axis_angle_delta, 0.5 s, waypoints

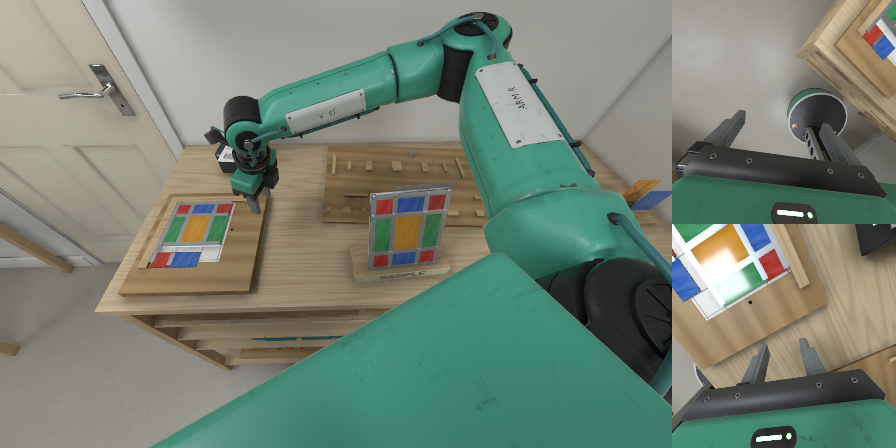R 574 -75 105, 15 6 -99, 71 -70 6, 45. L 384 402 274, 0 0 -100, 0 -100 0, 110. Base. Head -28 52. Camera 121 -34 549, 54 -29 -79, -47 -88 0

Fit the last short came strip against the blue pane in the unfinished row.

right position: 1.7 -19.5 0.0; rotation: 0.22 -0.36 -0.91 17.0
left position: 0.0 0.0 0.0; rotation: 0.88 -0.48 0.01 0.1
